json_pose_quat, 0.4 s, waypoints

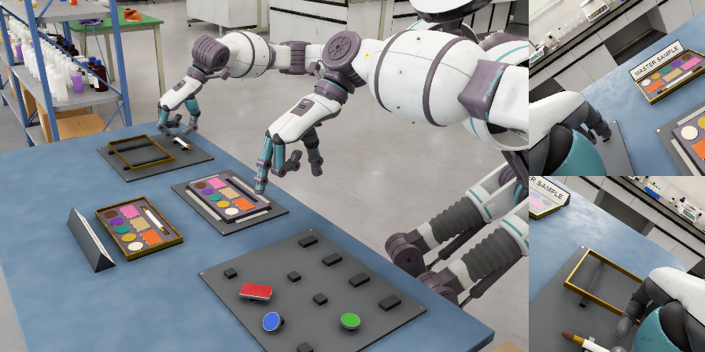R 852 -197 33, 1 1 -100, 95 32 2, 4, tips 24 41 133, 27 75 135, 8 54 93. L 640 295 127, 2 0 -100, -90 -43 -2, 84, tips 21 13 151, 21 -129 153, 8 -54 93. Camera 834 1114 554, -15 -88 -45, -98 17 0
{"right": {"position": [0.852, -0.197, 0.033], "rotation": [0.003, 0.582, 0.813, 0.007], "gripper": 0.004, "thumb": [0.024, 0.041, 0.133], "index": [0.027, 0.075, 0.135], "middle": [0.008, 0.054, 0.093]}, "left": {"position": [0.640, 0.295, 0.127], "rotation": [0.007, -0.847, 0.532, -0.007], "gripper": 0.084, "thumb": [0.021, 0.013, 0.151], "index": [0.021, -0.129, 0.153], "middle": [0.008, -0.054, 0.093]}}

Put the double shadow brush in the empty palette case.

{"right": {"rotation": [0.004, 0.582, 0.813, 0.007], "index": [0.027, 0.076, 0.136], "middle": [0.008, 0.055, 0.093]}, "left": {"position": [0.589, 0.360, 0.141], "rotation": [0.006, -0.873, 0.489, 0.000], "gripper": 0.085, "thumb": [0.021, 0.014, 0.152]}}
